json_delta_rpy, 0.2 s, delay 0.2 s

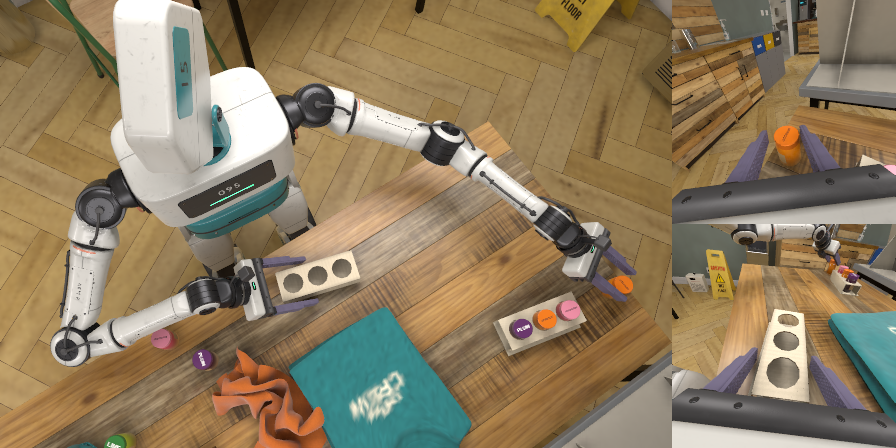R 340 61 27, 15 81 -57, 98 -18 1, 96. L 699 707 63, 73 49 -47, 56 -83 0, 58. Base. Camera 593 15 1220, -28 14 -95, 47 88 0

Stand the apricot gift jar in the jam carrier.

{"right": {"position": {"x": -0.3, "y": -1.6, "z": 9.1}}, "left": {"position": {"x": 0.1, "y": 0.0, "z": 7.7}, "grip": 0.26}}
